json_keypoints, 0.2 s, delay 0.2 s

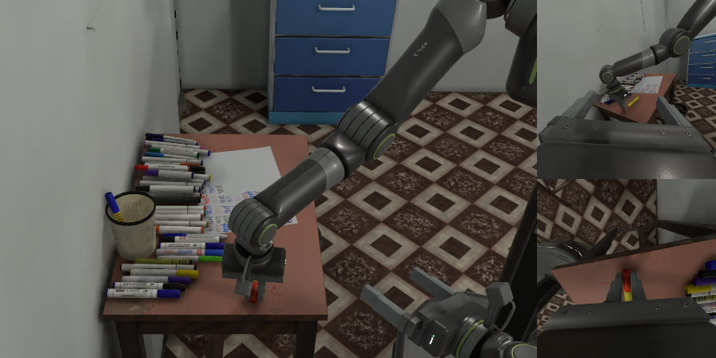R 623 -316 799, -10 -8 -99, 62 -78 0, 14. L 596 -50 1013, -12 -99 -7, -94 13 -31, 110. Camera 1169 219 1690, -57 -53 -62, -69 72 2
{"right": {"points": [635.5, -306.3, 917.6, 612.5, -302.2, 798.7, 633.8, -329.0, 798.6]}, "left": {"points": [610.2, 69.3, 1021.2, 534.9, -40.8, 992.3, 657.1, -58.3, 1033.2]}}

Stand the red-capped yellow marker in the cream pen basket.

{"right": {"points": [634.9, -306.2, 962.6, 616.0, -307.5, 843.6, 628.7, -323.5, 843.5]}, "left": {"points": [610.0, 69.3, 1021.2, 534.8, -40.8, 992.3, 656.9, -58.3, 1033.3]}}
